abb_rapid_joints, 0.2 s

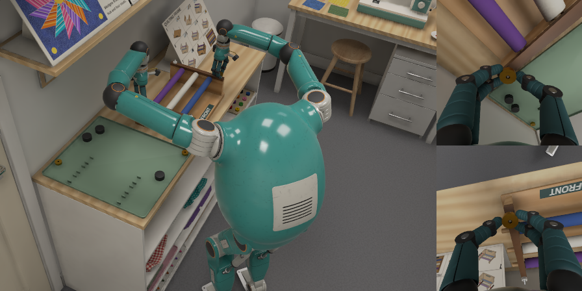R joints 106 42 -66 69 -91 98 107, 596 -105 143, 1 0 -100, -55 84 -1, 20, tips 0 -20 145, 12 19 147, -12 15 146. L joints 106 72 -79 88 -79 89 -145, 548 289 141, -1 1 -100, -100 8 1, 19, tips 0 19 145, 12 -19 147, -12 -16 146. Torso joints 431. Base. Camera -943 758 1403, 62 -36 -70, -43 -90 8
T_ROB_R: MoveAbsJ [105.8,41.8,-65.7,69.1,-91.0,97.9,107.1], vmax, fine, tool0;
T_ROB_R: g_MoveTo 19.5;
T_ROB_R: Set_thumb [0.0,-19.5,145.3];
T_ROB_R: Set_index [11.5,18.8,146.5];
T_ROB_R: Set_middle [-11.5,15.4,146.1];
T_ROB_L: MoveAbsJ [106.2,72.3,-78.9,88.4,-79.4,88.9,-145.2], vmax, fine, tool0;
T_ROB_L: g_MoveTo 18.9;
T_ROB_L: Set_thumb [0.0,18.6,145.5];
T_ROB_L: Set_index [11.5,-18.8,147.2];
T_ROB_L: Set_middle [-11.5,-16.0,146.5];
Set_torso [430.9];
Set_base [0.0,0.0,0.0];

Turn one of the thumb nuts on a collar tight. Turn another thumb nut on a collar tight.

T_ROB_R: MoveAbsJ [105.9,42.0,-65.5,69.4,-90.8,98.2,107.5], vmax, fine, tool0;
T_ROB_R: g_MoveTo 24.1;
T_ROB_R: Set_thumb [0.0,-21.9,145.3];
T_ROB_R: Set_index [11.5,22.8,146.5];
T_ROB_R: Set_middle [-11.5,18.9,146.1];
T_ROB_L: MoveAbsJ [106.6,72.4,-78.7,88.4,-79.2,89.3,-145.3], vmax, fine, tool0;
T_ROB_L: g_MoveTo 23.9;
T_ROB_L: Set_thumb [0.0,21.6,145.5];
T_ROB_L: Set_index [11.5,-22.2,147.1];
T_ROB_L: Set_middle [-11.5,-19.6,146.5];
Set_base [0.1,0.0,0.0];
